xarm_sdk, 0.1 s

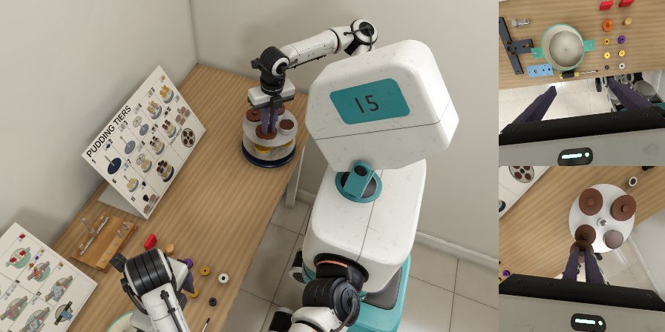R 370 -259 198, 1 1 -100, -70 -71 -2, 14. L 346 379 261, 0 0 -100, 0 -100 0, 128. Base. Camera 110 541 1123, 22 -55 -80, -92 -38 1
right.set_servo_cartesian([370.1, -259.4, 198.4, -179.1, 0.1, -44.8])
right.set_gripper_position(95)
left.set_servo_cartesian([345.9, 379.2, 261.3, 179.9, 0.0, 0.0])
left.set_gripper_position(850)
base.move(0.0, 0.0, 0.0)

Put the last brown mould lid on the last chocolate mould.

right.set_servo_cartesian([350.4, -305.4, 204.4, -180.2, 0.0, -45.3])
right.set_gripper_position(1)
left.set_servo_cartesian([345.9, 379.2, 261.5, 180.0, 0.0, 0.0])
base.move(-0.1, 0.0, 0.0)
